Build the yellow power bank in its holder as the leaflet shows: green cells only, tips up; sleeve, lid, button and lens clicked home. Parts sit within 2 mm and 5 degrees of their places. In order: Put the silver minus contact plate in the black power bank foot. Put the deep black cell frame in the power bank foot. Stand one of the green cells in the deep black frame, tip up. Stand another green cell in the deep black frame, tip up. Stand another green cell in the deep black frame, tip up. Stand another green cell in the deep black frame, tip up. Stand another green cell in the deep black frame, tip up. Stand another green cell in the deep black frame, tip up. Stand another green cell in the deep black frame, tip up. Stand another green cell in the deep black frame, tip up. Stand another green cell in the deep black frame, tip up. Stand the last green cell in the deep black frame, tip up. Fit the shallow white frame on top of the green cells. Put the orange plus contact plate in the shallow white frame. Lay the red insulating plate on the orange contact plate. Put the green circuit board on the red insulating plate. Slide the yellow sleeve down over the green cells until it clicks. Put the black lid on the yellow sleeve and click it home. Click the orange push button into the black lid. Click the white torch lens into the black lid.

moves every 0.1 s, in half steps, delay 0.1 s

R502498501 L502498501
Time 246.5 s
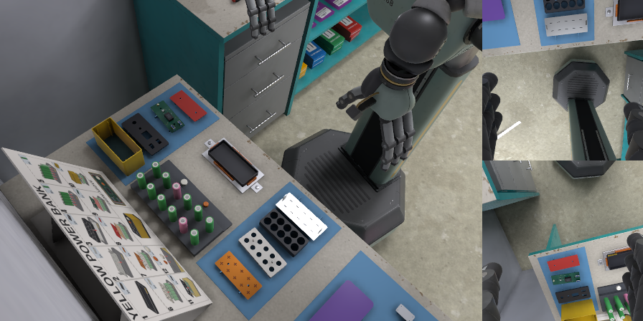C559 R512673457500600501554501416126t500425645i523574647m500574647r477574647e526589530 L569665369501600500446500584126t500576645i523426647m500426647r477426647e644584354

B504499502
B513496509
B525493517
B535490524
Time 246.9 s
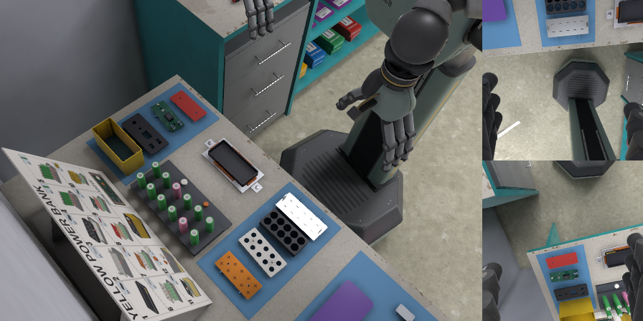C559 R510672454499600501555501417126t500425645i523574647m500574647r477574647e523589528 L568665367500600500444500583126t500576645i523426647m500426647r477426647e643584354

B544488530
B548487533
B549487533
B546488532
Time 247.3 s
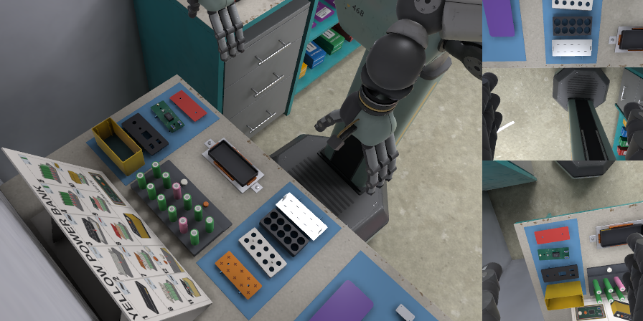C559 R489673433500600501564501423126t500425645i523574647m500574647r477574647e495589507 L556666352501600501436500577126t500576645i523426647m500426647r477426647e632584348

B539490527
B529492521
B518495513
hold
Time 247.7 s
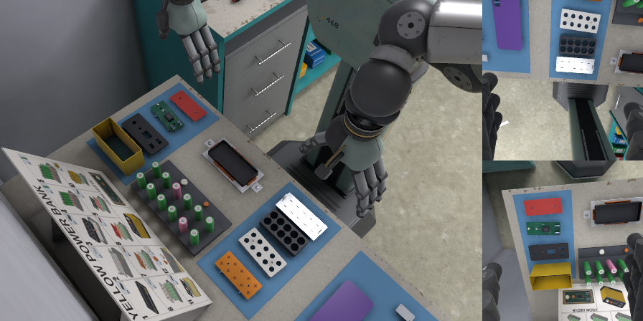C559 R479673419500600501569501427126t500425645i523574647m500574647r477574647e480589494 L551666343501600501431500572126t500576645i523426647m500426647r477426647e628584344

hold
L507498504
hold
hold
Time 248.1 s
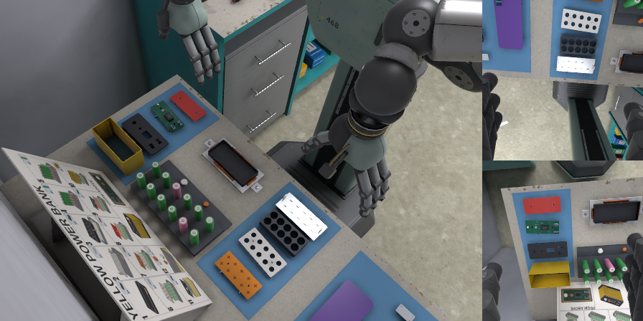C559 R480672420499600501569501427126t500425645i523574647m500574647r477574647e480589494 L552665344500600500431500572126t500576645i523426647m500426647r477426647e628584344

hold
hold
hold
hold
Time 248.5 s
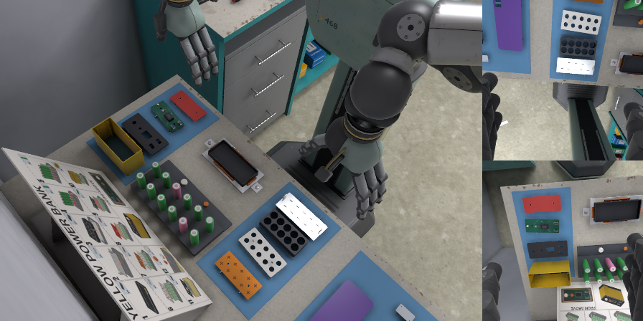C559 R479673420500600501569501427126t500425645i523574647m500574647r477574647e480589494 L551666343501600501431500572126t500576645i523426647m500426647r477426647e628584344

hold
Ri500501500r500501500
Ri500507497r500507497
Ri500516492r500516492
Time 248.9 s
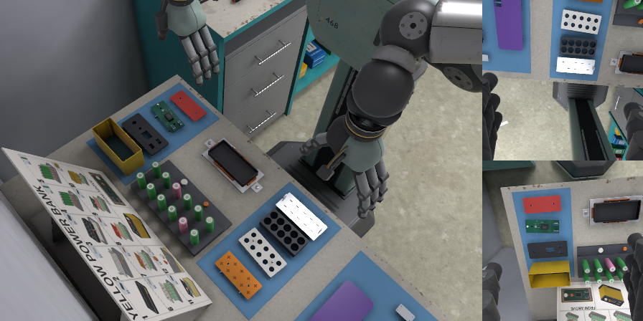C559 R479673420500600501569501427126t500425645i523575647m500574647r477575647e480589494 L552665344500600501431500572126t500576645i523426647m500426647r477426647e628584344

Ri500518490r500518490
Ri500520487r500520487
Ri500514490r500514490
Ri500510492r500510492
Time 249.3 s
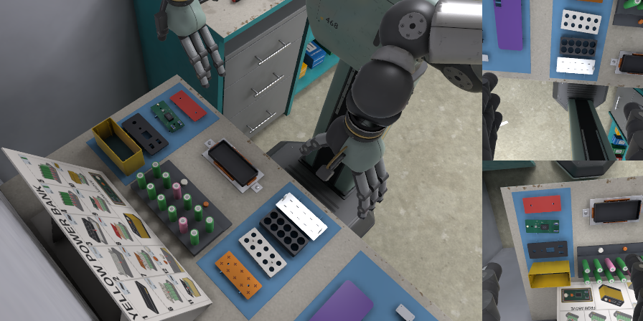C559 R479673420500600501569501427126t500424645i523598633m500574647r477598633e480589494 L552665344500600501431500572126t500576645i523426647m500426647r477426647e628584344

hold
hold
R499508504500484500500t500503500m500498500 L501516506
R497518508500470500500t500506500m500494500 L501538510
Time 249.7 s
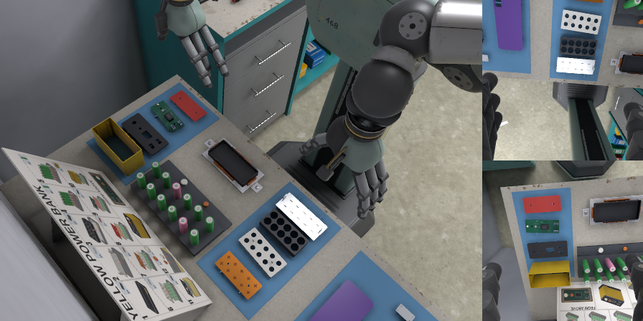C559 R479674420500600501572501431126t500425645i523602629m500573647r477602629e479589494 L551667344500600500431500572126t500576645i523426647m500426647r477426647e627585343

R495524508500464500500t500509500m500491500 L499560516
R493524507500464500500t500510500m500490500 L498576521
R493522510500464500500t500510500m500490500 L500588522e474546456
R495522511499464502500t500508500m500490500 L501594524e469552456
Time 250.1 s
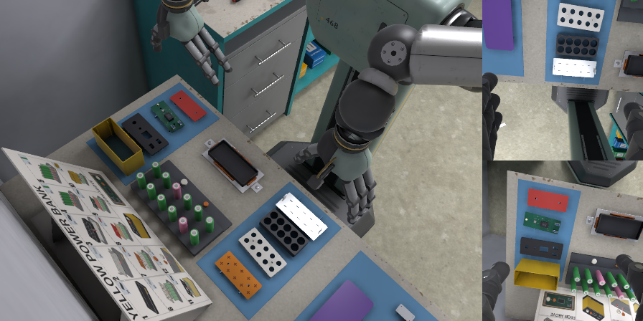C559 R478678421500600501587501450110t500435645i523602629m500563647r477602629e478590494 L551681347501600500431500572126t500576645i523426647m500426647r477426647e625589339

R496522509497464501500t500507499m500489499 L501596524e465546465
R495522508500464500500t500506499m500489499 L500596526e458540473
R493522510500464500500t500506500m500489500 L498594525e454540475
R495522508500464500500t500507500m500489500e480522501 L499596523e452548475
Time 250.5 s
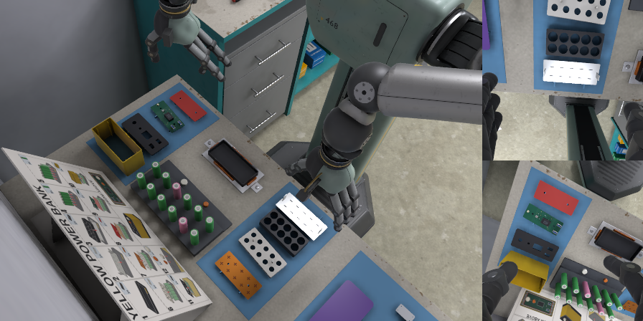C559 R476684423500600501597501476089t500443645i523602629m500550646r477602629e476592496 L550702352501600501431500572126t500576645i523426647m500426647r477426647e617599331

R495522508500466500500t500508500m500494500 L500588522e456564469
R495522508500466500500t500509500m500495500 L500580522
R496522509500464500500t500509499m500496500 L501566517
R496520509500464500500t500509500 L501546513
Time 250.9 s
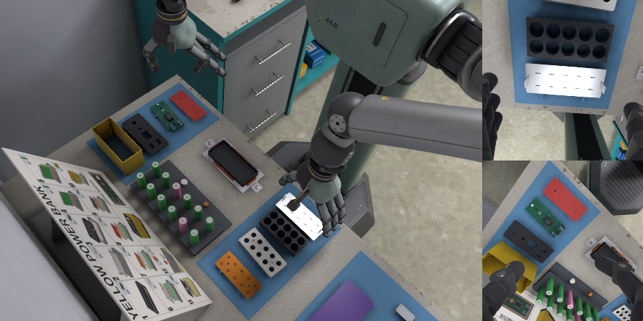C559 R474689425500600501600500503073t500451645i523602629m500541646r477602629e473596496 L550722357501600501431500572126t500576645i523426647m500426647r477426647e607611325

R496520509499464502500t500499500m500495500 L503522507
R496522509499464502500t500510500i500496503m500479497r500496503e486520503
R496522509500464500500t500499500i500501500m500499500r500501500e480528501 L502498501
R495522508500464500500t500503500i500501499m500505501r500501499
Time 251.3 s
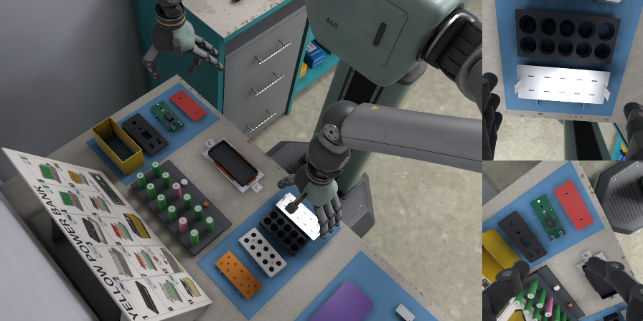C559 R473694426500600501595500531054t500457645i523601631m500529646r477601631e471599497 L550726358501600501431500572126t500576645i523426647m500426647r477426647e603615324

R493522507500464500500t500503500m500509501
R496522507500464500500t500503500m500505500
R497520508500468500500
R497518508498470499500
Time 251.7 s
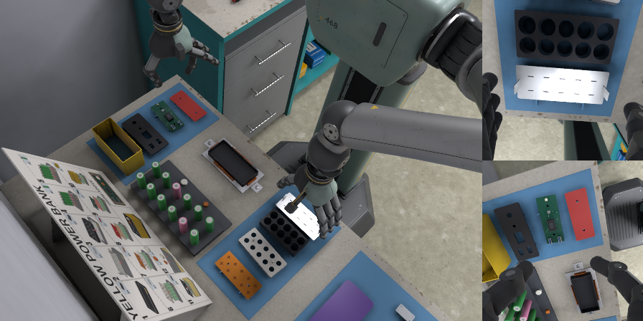C559 R471700428500600501581499558060t500460645i523602629m500538646r477602629e468603498 L550726358501600501431500572126t500576645i523426647m500426647r477426647e603615324

R498514506497476501500e488522504
R499510504499482502500e487524501
R501504503
R500500500500498500500
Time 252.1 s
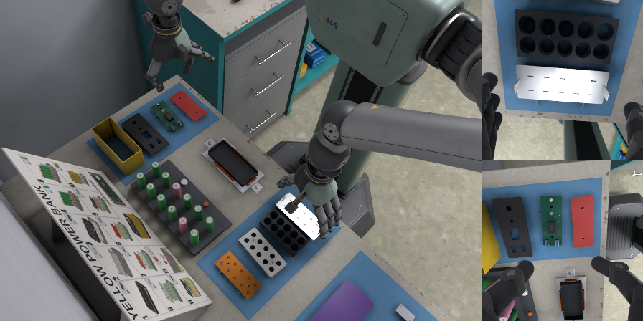C559 R471702429500600500573500568061t500460645i523603629m500538646r477602629e467607499 L550726358501600501431500572126t500576645i523426647m500426647r477426647e603615324

hold
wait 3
R503498502
L504498501
R503496502
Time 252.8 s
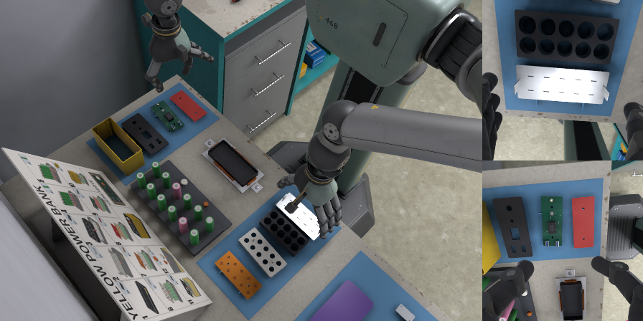C559 R471702429500600500573499569061t500460645i523603629m500538646r477603629e466607499 L550726358501600501431500572126t500576645i523426647m500426647r477426647e603615324

L502498501
hold
hold
L501514498499502502500
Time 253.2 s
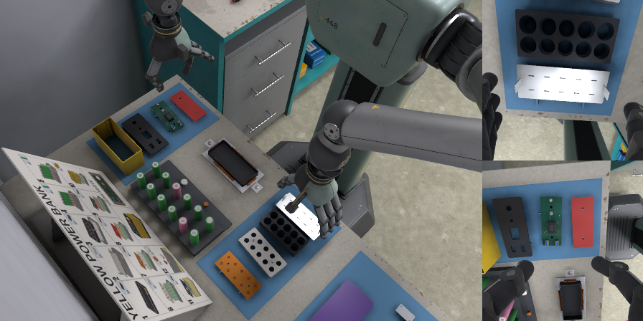C559 R471702429500600500573500569061t500460645i523603629m500538646r477603629e467607499 L550726358501600501431500572126t500576645i523426647m500426647r477426647e603615324

L499528497
L501530498
L502526501
L502516501
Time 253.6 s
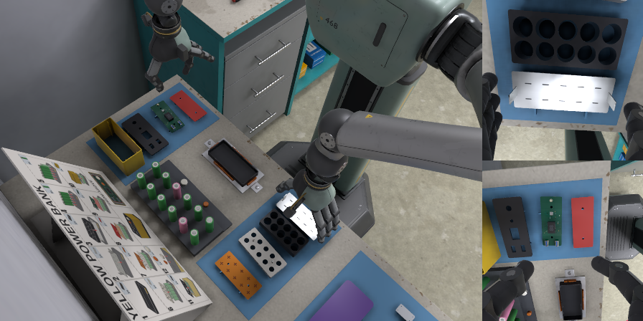C559 R471702429500600500573500569061t500460645i523603629m500538646r477603629e467607499 L549732357500600500432500573126t500576645i523426647m500426647r477426647e601619323

hold
hold
Lt500498500i500502500m500502500r500502500
Lt500495500i500505500m500505500r500505500
Lt500492500i500508500m500508500r500508500
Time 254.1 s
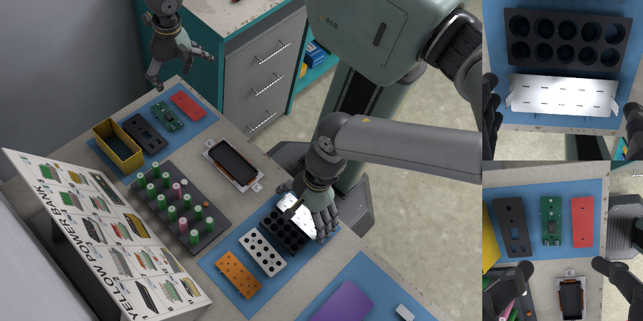C559 R471702429500600500573500569061t500460645i523603629m500538646r477603629e467607499 L549733357500600500432500573126t500574645i523427647m500427647r477427647e601619323

Lt500490500i500510500m500510500r500510500
Lt500498501i500501500m500501500r500501500
Lt500496502i500501501m500501501r500501501
Rt500502500m500498500 L502496501
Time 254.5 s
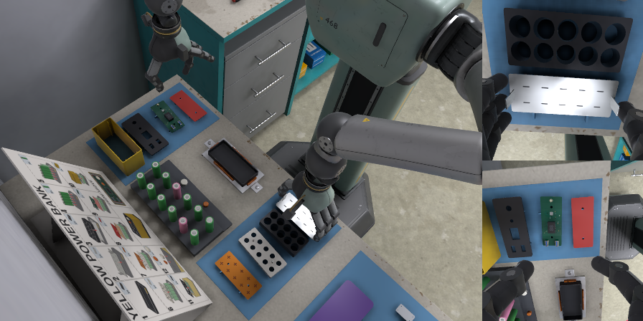C559 R471702429500600500573500569061t500460645i523603629m500538646r477603629e467607499 L549733357500600500432500573116t500568646i523434647m500434647r477434647e601619323

Rt500505500m500495500 L501486503t500495500i500503500m500503500r500503500
Rt500508500m500491500 L497474505t500496500i500502500r500502500
Rt500511500m500489500 L483474518501500503500m500503500
Rt500512500m500488500 L467478531t500497500i500501500m500505501r500501500
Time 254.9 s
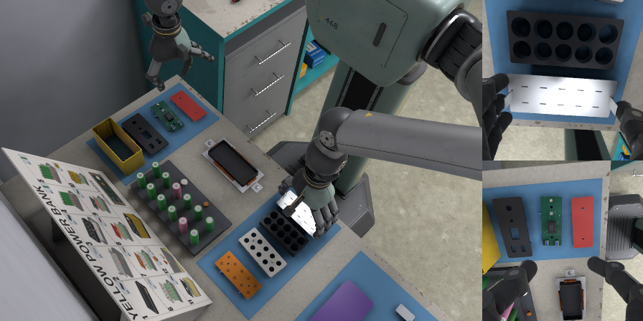C559 R471702429500600500573500569050t500465645i523603629m500532647r477603629e467607499 L548729358500600500432500573113t500565646i523437647m500434647r477437647e602618323

Rt500503499i500499501m500497499r500499501 L450480546501500503500e441488528
Rt500507498i500496503m500492498r500496503 L433482559499500504500m500506501e426486535
Rt500503500i500501500m500498500r500501500 L425490566499500504500t500497500i500501500r500501500e419496540
Rt500501500i500501499m500500501r500501499 L427498567499500504500e419506543
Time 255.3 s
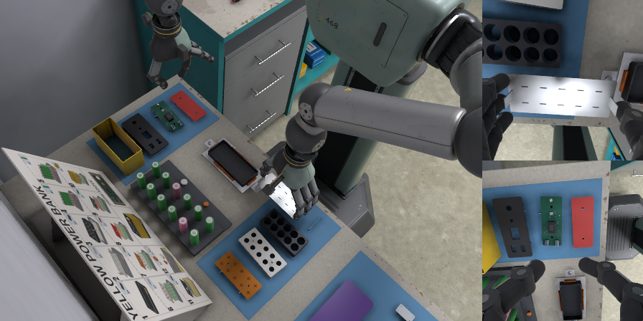C559 R471702429500600500573500569031t500474644i523601630m500522645r477601630e467607499 L534726371497600500432498573112t500565646i523438647m500435647r477438647e586615331

Rt500504500i500499501m500496500r500499501 L427502567500500507500t500496501i500501500r500501500e422510546
Rt500502500i500501500m500499500r500501500 L427504567500500507500t500495501i500501500m500506501r500501500
Ri500500501m500497500r500500501 L431504565
Rt500505499i500496504m500493498r500496504 L438504557499500504500
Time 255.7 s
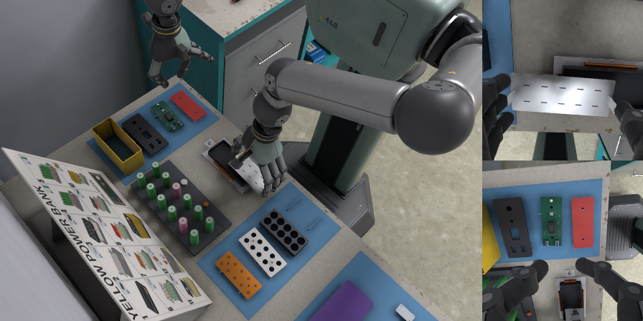C559 R471702429500600500573500569028t500476645i523603629m500521646r477603629e467607499 L517727385494600500432496573112t500564646i523439647m500435646r477439647e569617341

Rt500500501i500500499m500501500r500500499 L450502546501500506500
Ri500501499m500502501r500501499 L466502533
L486500515501500503500
Rt500499500i500504496m500502501r500504496 L498498503
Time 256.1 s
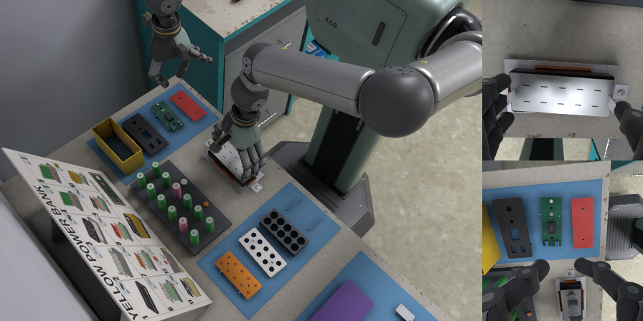C559 R470702429500600500573500569026t500477645i523600632m500521646r477600632e467607499 L509728393492600500432495573112t500564646i523439647m500435646r477439647e562619347

Ri500503497r500503497
Ri500503497r500503497 L503498499
Ri500502498r500502498
hold
R503498499 L503500502499500502500
L505502503496500502500
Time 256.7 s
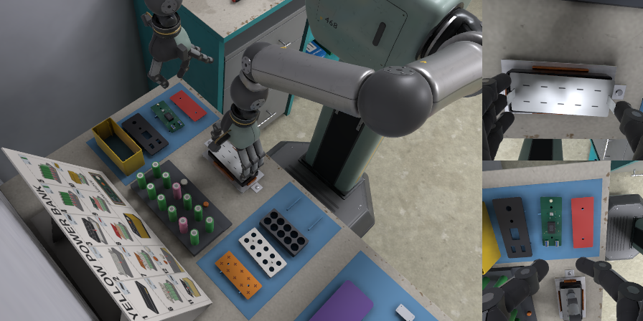C559 R471702429500600500573500569028t500476645i523600632m500522647r477600632e467607499 L508728393491600500432494573112t500564646i523439647m500434646r477439647e562619347

L505504503
L503506502
L504506501
L507502500
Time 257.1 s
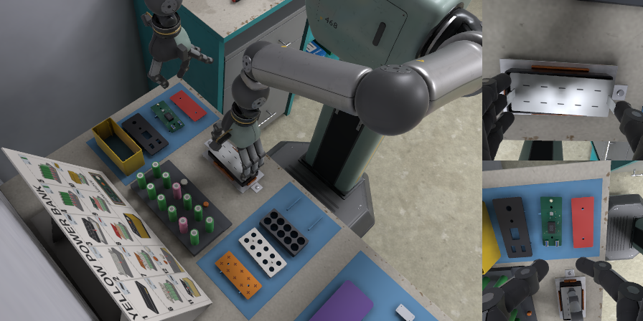C559 R471702429500600500573500569028t500476645i523599632m500522647r477599632e467607499 L509729393491600498432495573112t500564646i523439647m500434646r477439647e561620348

L507500500499500497500
L503502499500500493500
L499504502501500491500
L497504501501498491500
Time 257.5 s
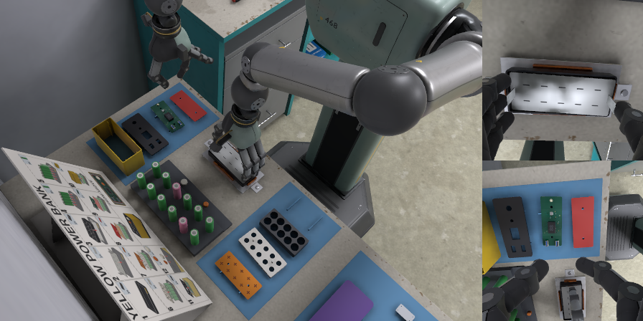C559 R471702429500600500573500569028t500476645i523599632m500522647r477599632e467607499 L509730393494600498432497573112t500564646i523439647m500434646r477439647e559620349

L498502499501500491500
L500500500
hold
hold
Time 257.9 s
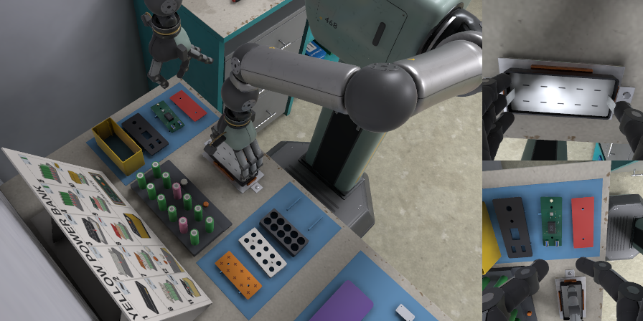C559 R470702429500600500573500569028t500476645i523599632m500522647r477599632e467607499 L508731393499600499432500573112t500564646i523439647m500434646r477439647e558621351

hold
L503506499t500497500i500501500m500506501r500501500
L503510499t500499500m500502500
L503506499t500501500i500499500m500499500r500499500
hold
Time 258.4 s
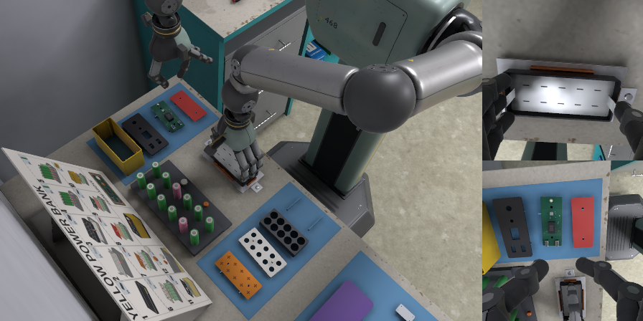C559 R471702429500600500573500569028t500476645i523599632m500522647r477599632e467607499 L508732393499600499432500573113t500564645i523440647m500434646r477440647e558622351

Lt500501500i500498500m500499500r500498500
L504496501t500501500i500498500m500499500r500498500
L503480499t500503500i500496500m500497500r500496500
L505464496500498500500t500499500i500499499m500504501r500499499
L512468486500486500500t500493500i500504499m500509501r500504499
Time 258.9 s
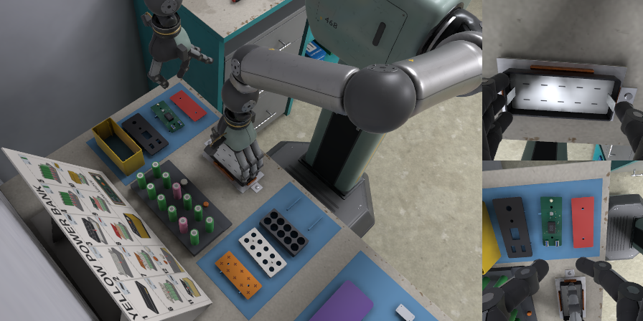C559 R470702429500600500573500569028t500476645i523599632m500522647r477599632e467607499 L508729393499600499432500573118t500567645i523436647m500431646r477436647e559620350

L519480474500474500500t500489499i500508499m500512500r500508499
L523490465500466500500t500489500i500510500m500512500r500510500
L525498462500464500500i500511500m500511500r500511500e525500473
L527502463500464500500t500495500i500511500m500511500r500511500
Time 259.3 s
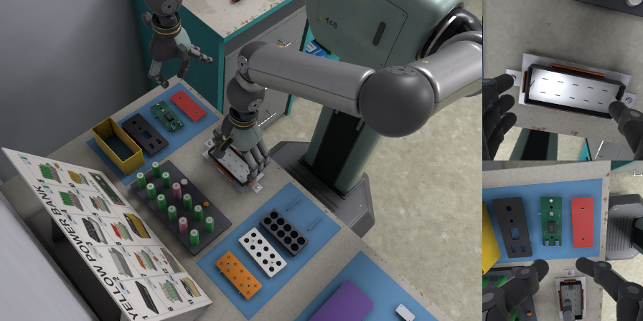C559 R471702429500600500573500569028t500476645i523599632m500522647r477599632e467607499 L512726387499600499418500557094t500557645i523445647m500445646r477445647e564619345

L527502463500464500500t500495500i500512500m500511500r500512500
L527502463500464500500t500494500i500511500m500512500r500511500
L527502463500464500500t500492500i500505500m500506500r500505500
L527502463500462500500t500491500i500505500m500505500r500505500
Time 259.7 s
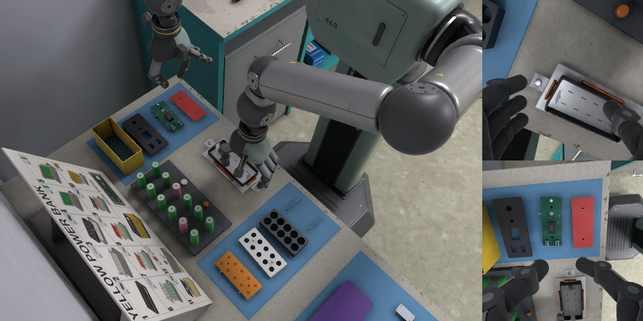C559 R471702429500600500573500569028t500476645i523599632m500522647r477599632e467607499 L517726380500600499407500536078t500552645i523457647m500456646r477457647e569620340

L527502463500464500500t500490500
L527502463500464500500t500501500i500502500r500502500
L525502462500464500500t500497500i500504500m500504500r500504500
L525504462500464500500t500499499i500501500m500501500r500501500
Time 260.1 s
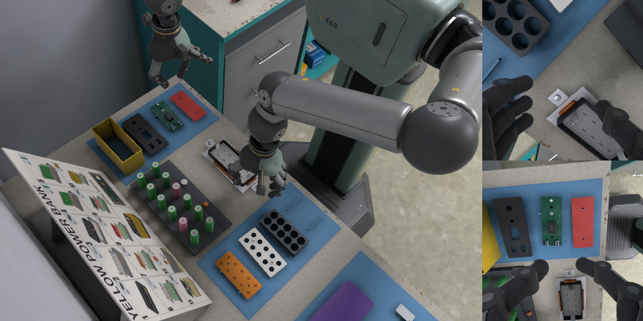C559 R471702429500600500573500569028t500476645i523599632m500522647r477599632e467607499 L523727370500600499400500505066t500545645i523461647m500461646r477461647e578622332

L527504463502464501500t500496499
L527502463503464499500t500499500
L527502463501464498500t500496500i500501500m500502500r500501500e531502482
L525502462500464500500t500498500i500499500m500499500r500499500
